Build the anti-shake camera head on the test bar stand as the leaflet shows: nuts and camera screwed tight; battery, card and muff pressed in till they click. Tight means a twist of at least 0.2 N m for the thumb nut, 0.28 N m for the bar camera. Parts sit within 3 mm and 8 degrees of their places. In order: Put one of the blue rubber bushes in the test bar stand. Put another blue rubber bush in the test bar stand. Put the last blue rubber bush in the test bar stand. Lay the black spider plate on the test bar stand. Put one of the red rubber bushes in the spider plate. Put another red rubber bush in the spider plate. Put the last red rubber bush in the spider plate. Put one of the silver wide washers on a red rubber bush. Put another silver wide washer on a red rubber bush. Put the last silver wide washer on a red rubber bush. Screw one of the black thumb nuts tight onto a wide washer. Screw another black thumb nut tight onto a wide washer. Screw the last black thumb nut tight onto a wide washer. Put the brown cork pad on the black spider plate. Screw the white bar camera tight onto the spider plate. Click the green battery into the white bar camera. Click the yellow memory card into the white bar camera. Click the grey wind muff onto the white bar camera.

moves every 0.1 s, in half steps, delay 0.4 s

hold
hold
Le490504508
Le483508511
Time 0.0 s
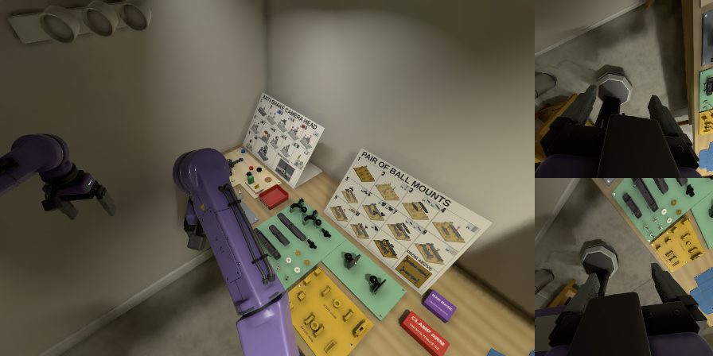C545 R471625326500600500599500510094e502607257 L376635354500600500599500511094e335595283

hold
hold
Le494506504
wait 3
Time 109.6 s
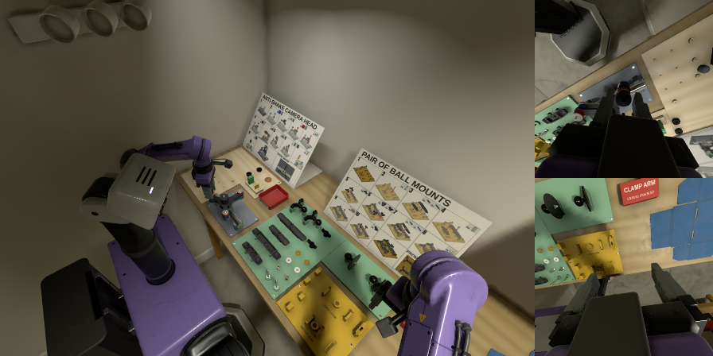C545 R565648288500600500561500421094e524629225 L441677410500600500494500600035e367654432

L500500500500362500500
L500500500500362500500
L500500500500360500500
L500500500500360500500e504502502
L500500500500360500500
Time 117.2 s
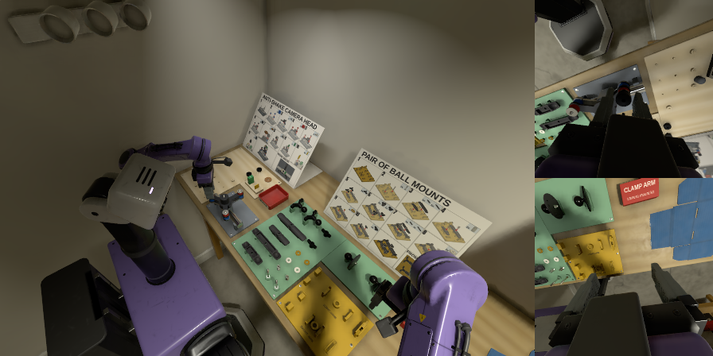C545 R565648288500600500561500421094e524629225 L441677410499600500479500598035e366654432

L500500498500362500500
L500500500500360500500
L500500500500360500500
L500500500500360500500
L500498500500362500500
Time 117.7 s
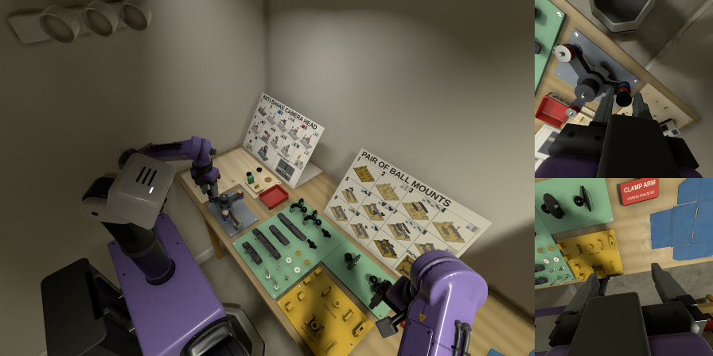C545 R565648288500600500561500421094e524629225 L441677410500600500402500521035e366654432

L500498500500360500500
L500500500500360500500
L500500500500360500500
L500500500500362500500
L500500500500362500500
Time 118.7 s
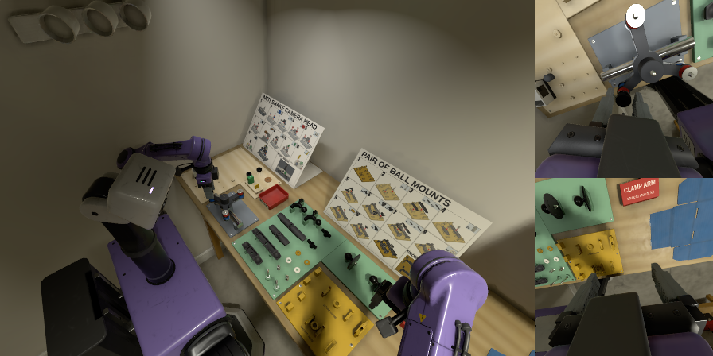C545 R565648288500600500561500421094e524629225 L441677410500600501529501404035e366652431

L498500500500402498500
L498500500500440500500
hold
hold
hold
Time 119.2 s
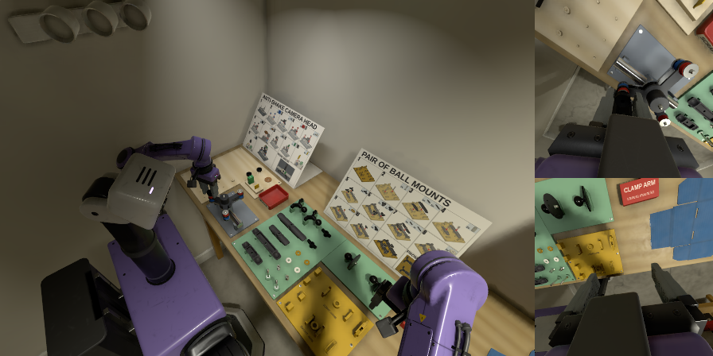C545 R565648288500600500561500421094e524629225 L441677410500600500593500464035e365652431

L500498500500500500486
hold
hold
hold
hold
hold
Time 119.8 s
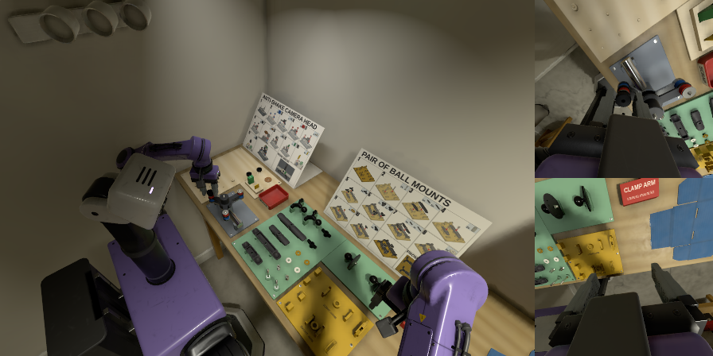C545 R565648288500600500561500421094e524629225 L441677410500600500599500490035e365652431

L502500500500504500500
L502500500500538500495
L502502500500582500500
L502502500500620500500
L502500500500636500500
L500502500500640500500
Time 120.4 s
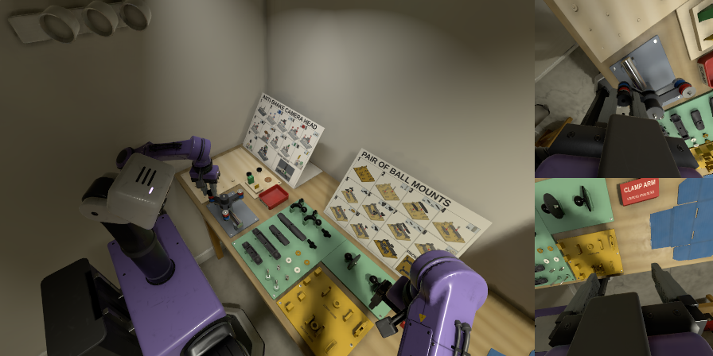C545 R565648288500600500561500421094e524629225 L441677410500600500599500485025e365652431

L500502500500640500500
L500502500500640502500e504506504
L502502500500640502500
L502502500500640502500
L502500500500640500500
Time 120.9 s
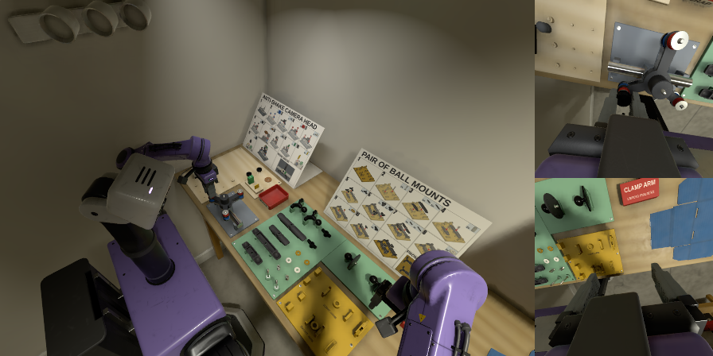C545 R565648288500600500561500421094e524629225 L441677410500600500554500416025e365652431

L502500500500640500500
L502500500500640500500
L502500500500638500500
L502502500500638500500
L502500500500640500500
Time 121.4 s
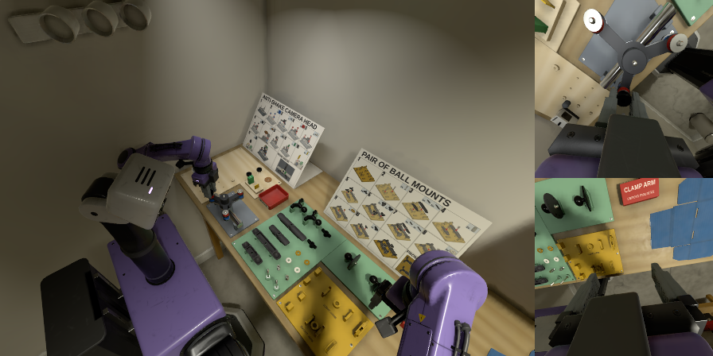C545 R565648288500600500561500421094e524629225 L441677410500600500454500411025e366653431

L502500500500640500500
L502500500500640500500
L502500500500640500500e504506504
L502500500500640500500
L502500500500640500500
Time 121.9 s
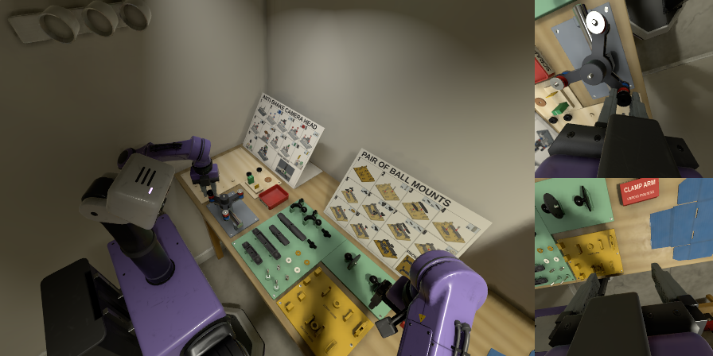C545 R565648288500600500561500421094e524629225 L441677410500600500400500495025e366653431

L502500500500640500500
L502500500500640500500
L502500500500640500500
L502500500500638500500
L502500500500638500500
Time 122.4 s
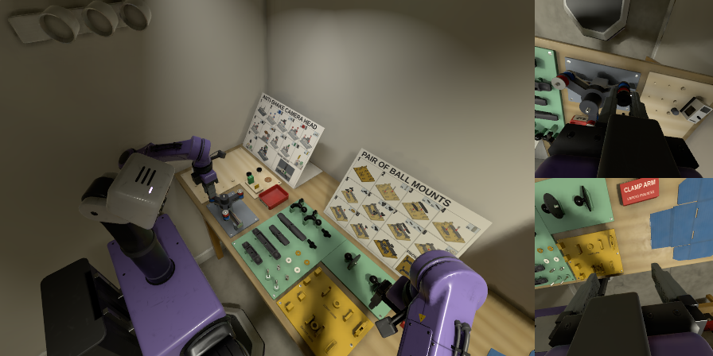C545 R565648288500600500561500421094e524629225 L441677410500600500454500589025e366654432

L502500500500638500500e504506504
L502500500500626500500
L502500500500608500500
L502500500500572500500
hold
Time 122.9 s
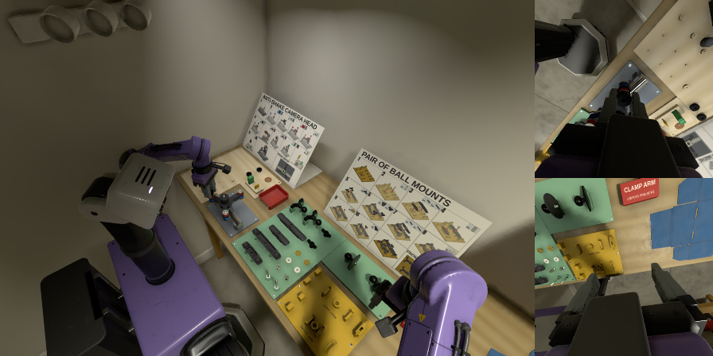C545 R565648288500600500561500421094e524629225 L441677410500600500553500585025e367654432

L502500500500512500500
hold
hold
L502500500500500500514
L502500500500498500510
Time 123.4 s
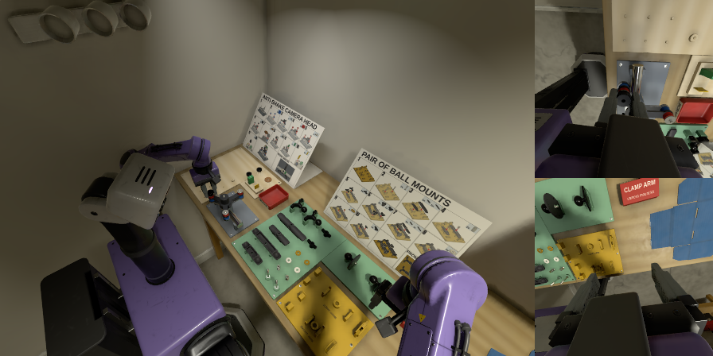C545 R565648288500600500561500421094e524629225 L441677410500600500588500548025e367655432

hold
hold
L498500500500496500500
L498500500500462500500
L500500500500418500500
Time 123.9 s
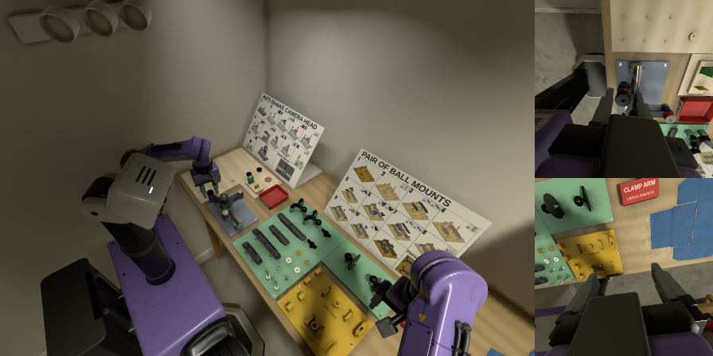C545 R565648288500600500561500421094e524629225 L441677410500600500588500547035e367655432

L500500500500382500500
L500500500500366500500
L500500500500362500500
L500500500500360498500
L500500500500360498500
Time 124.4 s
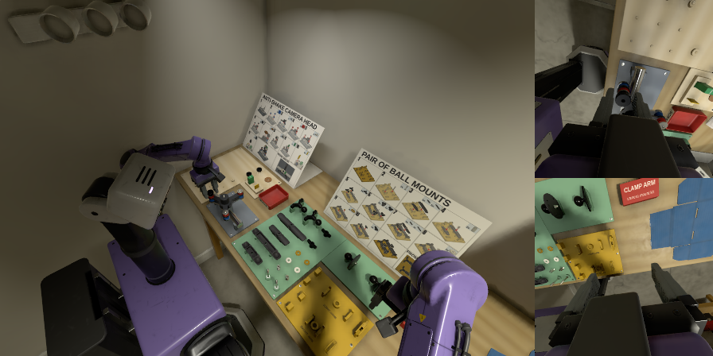C545 R565648288500600500561500421094e524629225 L441677410500600500564500577035e367655432

L500500500500360500500
L500500500500360500500
L500500500500360500500
L500500500500360500500
L500500500500362500500e504502502
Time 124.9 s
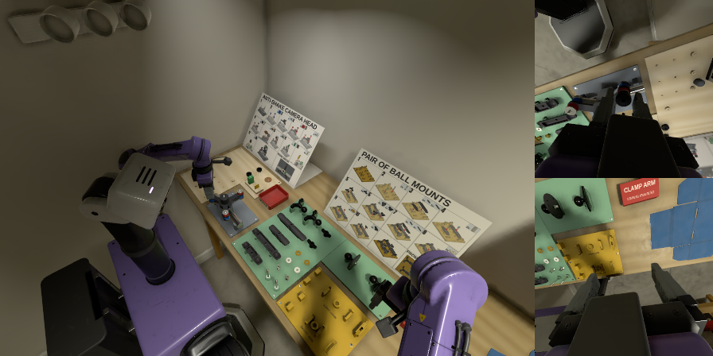C545 R565648288500600500561500421094e524629225 L441677410500600500466500594035e366654431

L500498500500362500500
L500500500500362500500
L500500500500360500500
L500500500500360500500
L500500500500360500500
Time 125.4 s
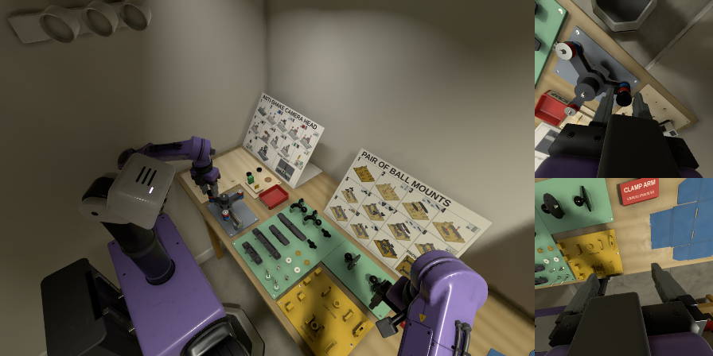C545 R565648288500600500561500421094e524629225 L441677410500600500404500528035e366653431

L500498500500360500500
L500500500500360500500
L500500498500360500500
L500500498500360500500
L500500500500360500500
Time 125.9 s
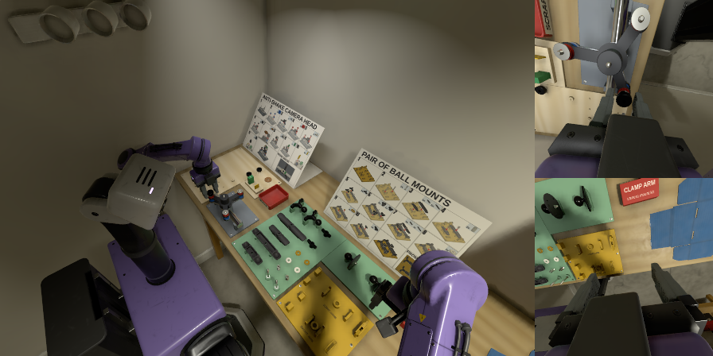C545 R565648288500600500561500421094e523629225 L441677410500600500427500431035e366653431

L500500500500360500500
L500500500500362500500
L498500500500362498500
L498500500500362498500
L498500500500374498500e502506502
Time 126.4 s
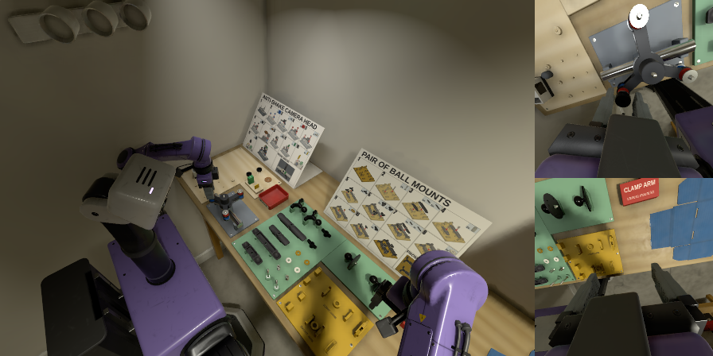C545 R565648288500600500561500421094e523629225 L441677410500600501523501403035e366652431

L500498500500394500500
L500500500500428500500
hold
hold
hold
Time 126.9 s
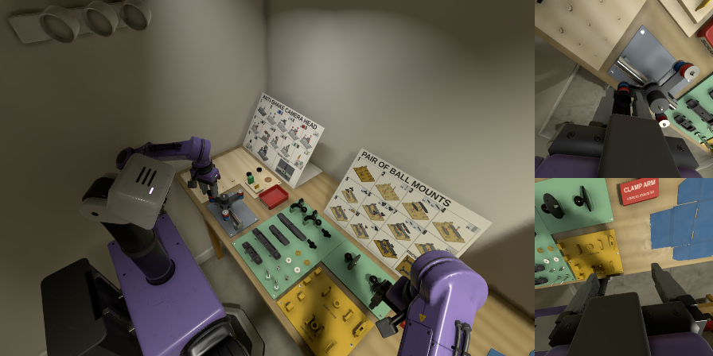C545 R565648288500600500561500421094e524629225 L441677410500600501596500473035e366653431

hold
L500500500498500500486
hold
hold
hold
L502500500500518500500
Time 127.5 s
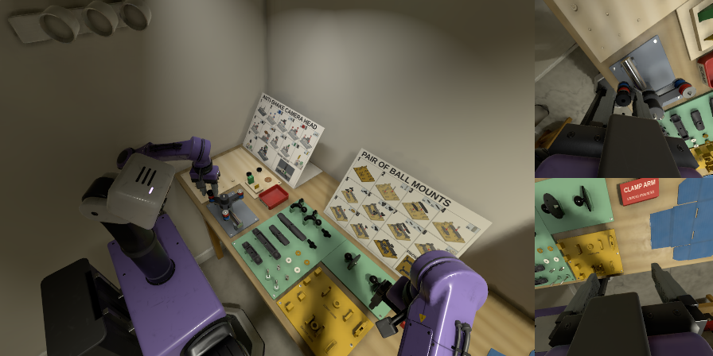C545 R565648288500600500561500421094e524629225 L441677410500600501599500490035e366653431

L502500500500560500495
L502500500500602500500
L502500500500628500500
L502500500500638500500
L502500500500640500500
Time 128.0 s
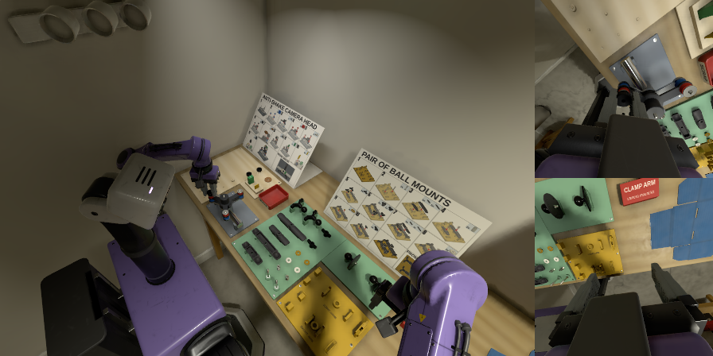C545 R565648288500600500561500421094e524629225 L441677410500600500599500484025e365653431

L502500500500642500500
L502500500500640500500
L502500500500640500500
L502500500500640500500
L502500500500642500500
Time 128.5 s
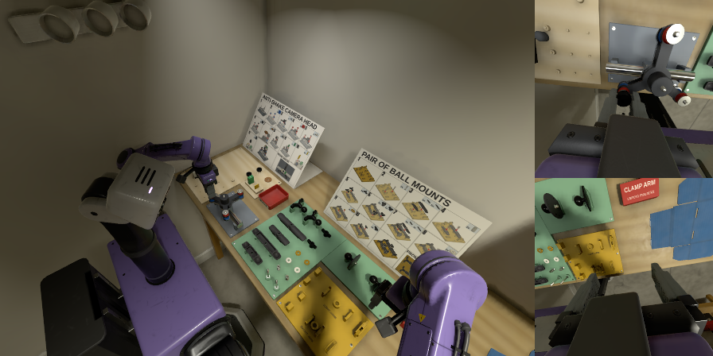C545 R565648288500600500561500421094e524629225 L441677410500600500535500407025e366653431

L502500500500642500500
L502500500500640500500
L502500500500640500500
L502500500500640500500
L502500500500642500500e504506504
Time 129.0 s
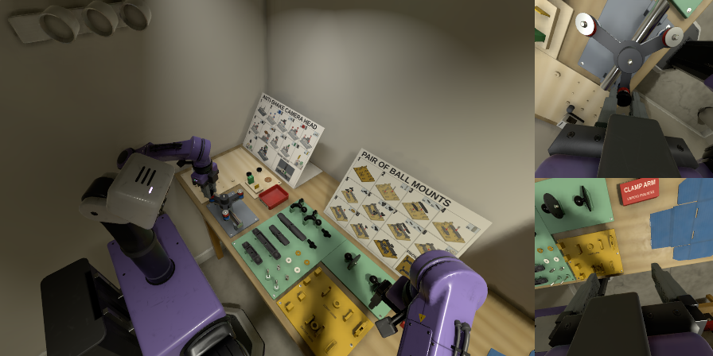C545 R565648288500600500561500421094e524629225 L441677410500600500445500416025e366653431

L502500498500640500500
L502500498500640500500
L502500500500640500500
L502500500500640500500
L502500500500640500500
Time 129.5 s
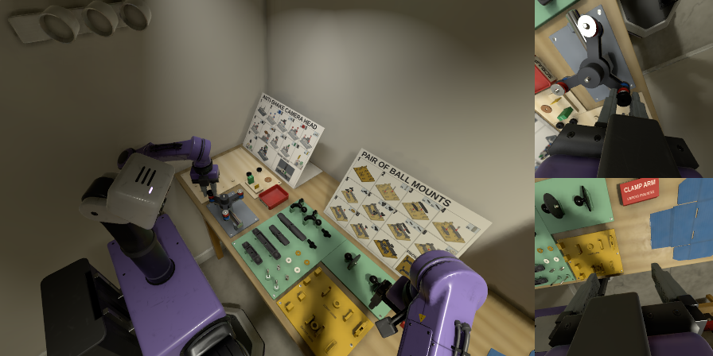C545 R565648288500600500561500421094e524629225 L441677410500600500401500515025e366654432

L500500500500640500500
L500500500500640500500
L500500500500640500500
L500500500500640500500
L500500500500640500500e506506504
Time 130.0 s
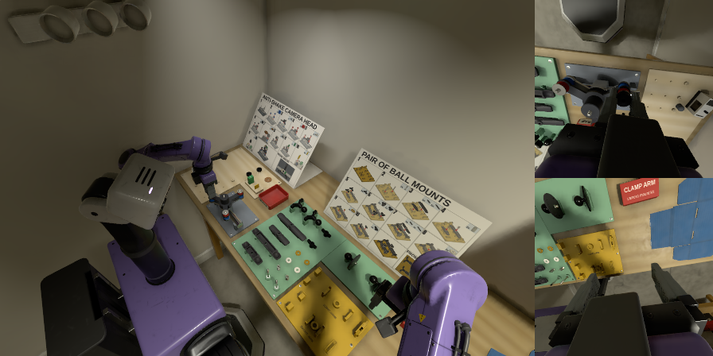C545 R565648288500600500561500421094e524629225 L441677410500600500454500589025e366654432

L500500500500634500500
L500500500500616500500
L502500500500590500500
L502500500500554500500
hold
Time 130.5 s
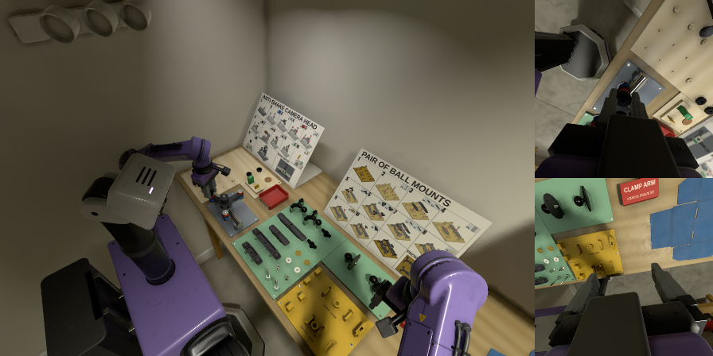C545 R565648288500600500561500421094e523629225 L441677410500600500562500579025e366655432

hold
hold
hold
L500500500500500500514
L500500500500500500510
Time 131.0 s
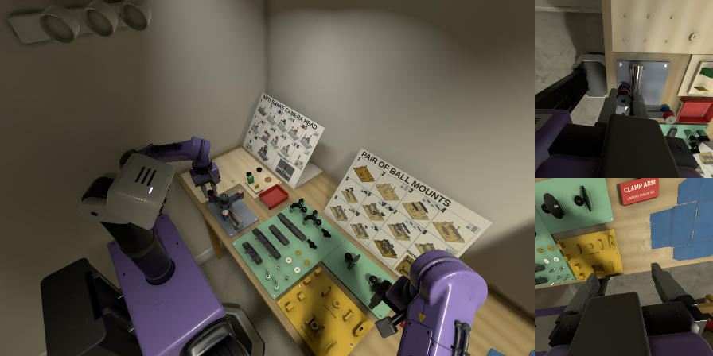C545 R565648288500600500561500421094e524629225 L441677410500600500588500548025e367655432

hold
hold
L500500500500482500500
L500500500500438500500
L500500500500396500500
L500500500500370500500
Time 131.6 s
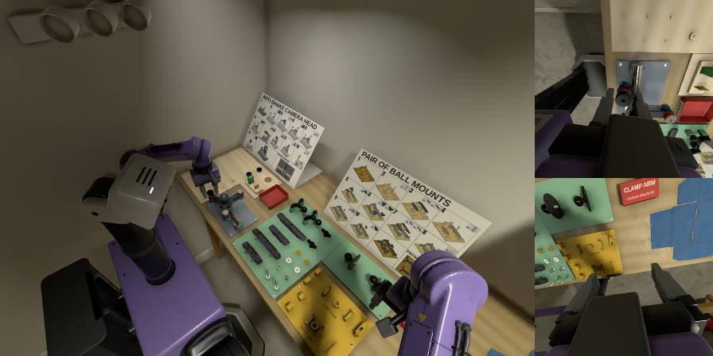C545 R565648288500600500561500421094e523629225 L441678410500600500588500547035e367655432

L500500500500364500500
L500500500500362500500
L500498500500360500500
L500498500500360500500
L500500500500360500500
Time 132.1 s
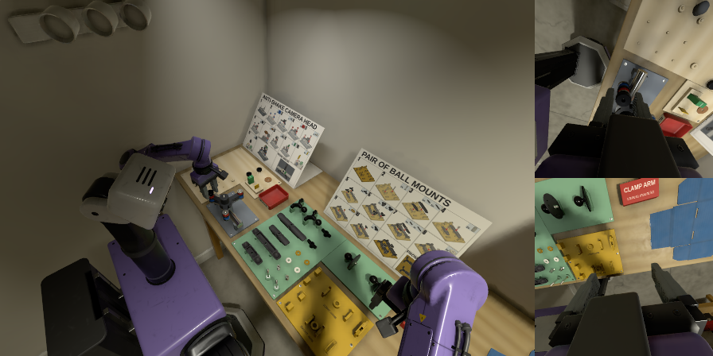C545 R565648288500600500561500421094e524629225 L441678410500600500555500583035e366655432

L500500500500360500500
L500500500500360500500
L500500500500360500500
L500500500500362500500e502502502
L500500500502362500500
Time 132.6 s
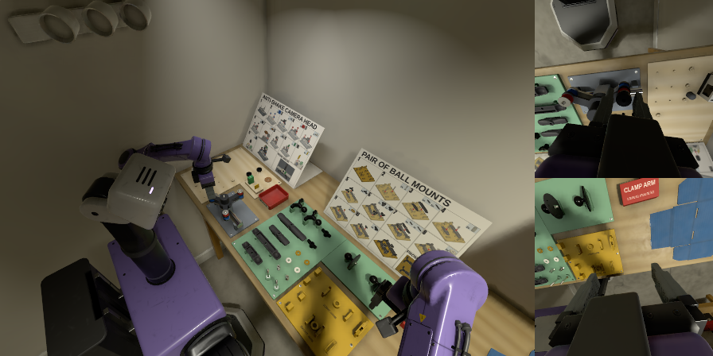C545 R565648288500600500561500421094e524629225 L441677410500600500447500585035e366654432

L500500500500360500500
L500500500500360500500
L500500500500360500500
L500500500500360500500
L500500500500360500500
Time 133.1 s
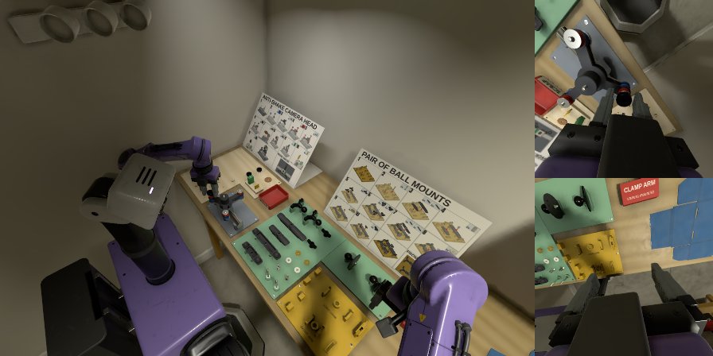C545 R565648288500600500561500421094e524629225 L441677410500600500400500508035e366654431

L500500500500360500500
L500500500500362500500
L500500500500362500500
L500500500500360500500
L500500500500360500500
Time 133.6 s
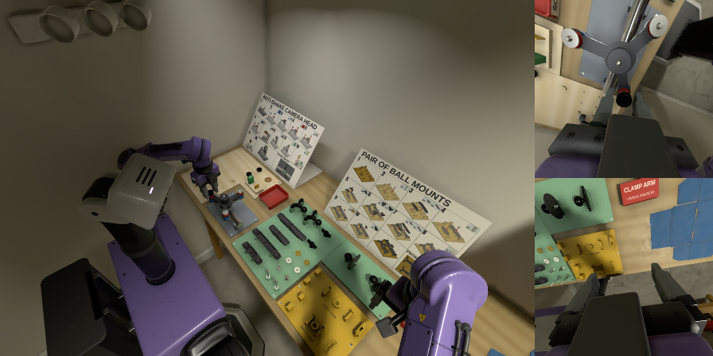C545 R565648288500600500561500421094e524629225 L441678410500600500443500418035e366653431

L500498500500360500500
L500498500500360500500
L500500500500366500500e502502502
L498500500500382500500
L498500500500408500500
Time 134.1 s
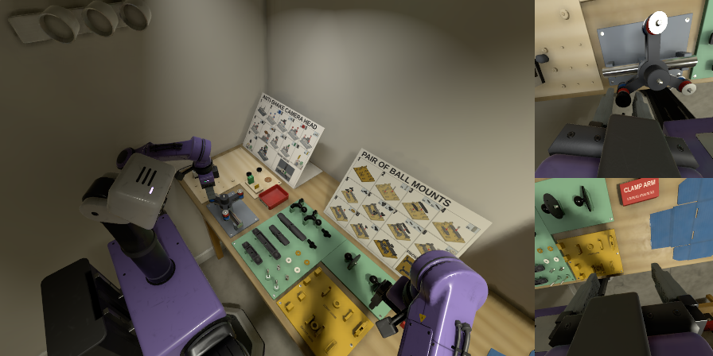C545 R565648288500600500561500421094e524629225 L441678410500600500552500414035e365652431

L500500500500444500500
hold
hold
hold
L500500500500502498465
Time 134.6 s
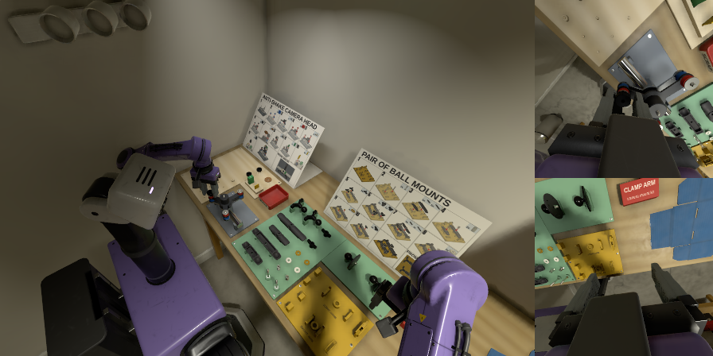C545 R565648288500600500561500421094e524629225 L441677410500600500598500480035e365652431

hold
hold
L500498500500500500500
hold
hold
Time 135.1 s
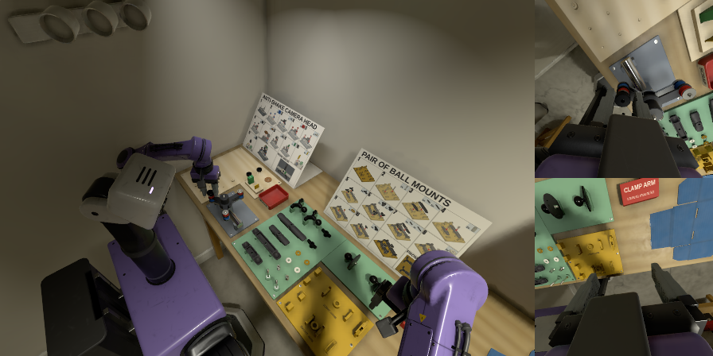C545 R565648288500600500561500421094e524629225 L441678410500600500600500491025e365652431

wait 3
L502498500
hold
hold
L502496500500546500500
L502498500500592500500
L502498500500628500500
L502498500500638500500
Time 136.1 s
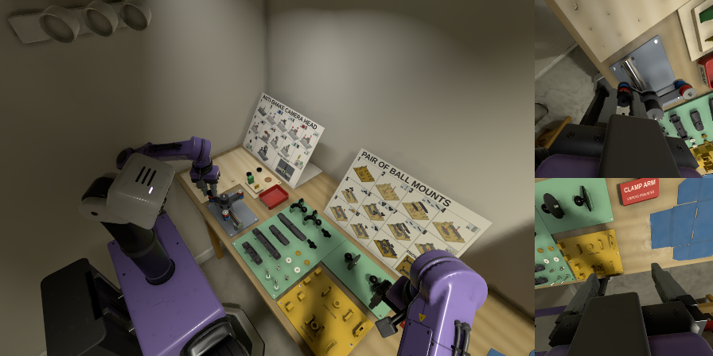C545 R565648288500600500561500421094e524629225 L441678410500600500600500491025e365652431

L502498500500640500500
L502498500500640500500
L502498500500640500500
L502498500500642500500
L502498500500642500500
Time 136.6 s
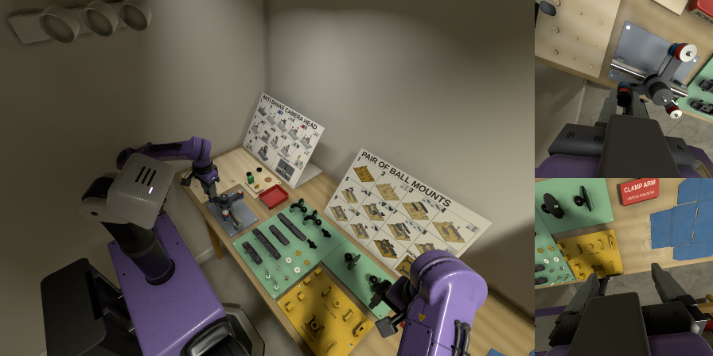C545 R565648288500600500561500421094e524629225 L441678410500600500560500420025e365652431

L502498500500642500500e506504504
L502498500500640500500
L502498500500638500500
L502498500500630500500
L502498500500616500500
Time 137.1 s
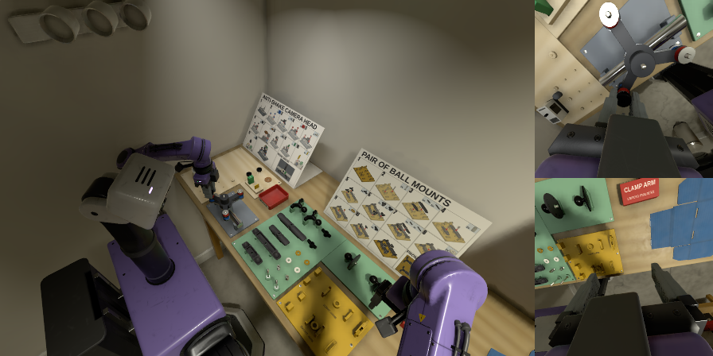C545 R565648288500600500561500421094e524629225 L441678410500600500461500408025e366653431

L502498500500596500500
L502498500500578500500
L502498500500568500500
L502498500500562500500
L502498500500562500500
